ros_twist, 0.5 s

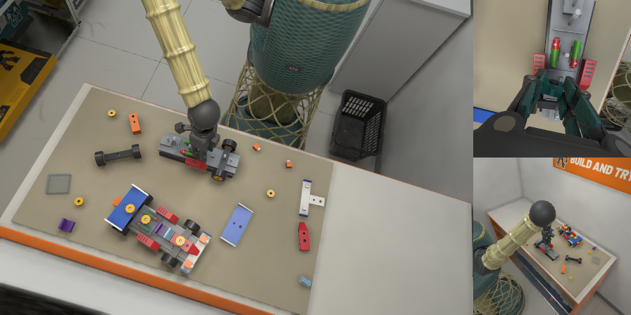R 583 -219 110, 1 0 -100, -98 20 -1, 33. Base. Camera 1020 -96 1083, -42 -1 -91, -26 96 11

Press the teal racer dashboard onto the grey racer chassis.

twist: {linear: {x: -0.032, y: 0.055, z: -0.026}, angular: {x: -0.01, y: 0.00, z: 0.30}}
gripper: {position: 0.000}
cmd_vel: {linear: {x: 0.000, y: 0.000}, angular: {z: 0.000}}
